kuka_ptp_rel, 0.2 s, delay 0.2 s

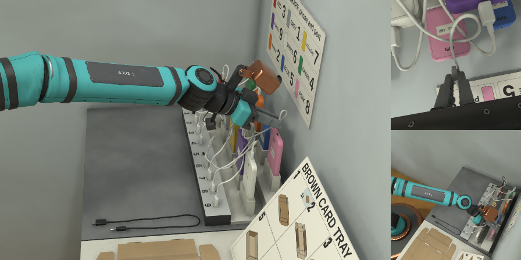R joints 11 6 102 -64 23 73, 861 -242 238, 73 -51 -45, 57 82 0, 11. Base. Camera -73 -940 976, 57 60 -56, 74 -67 3

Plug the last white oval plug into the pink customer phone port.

PTP_REL {A1 0.00, A2 0.06, A3 0.36, A4 -0.91, A5 -0.17, A6 0.99}
GRIP(0.0)
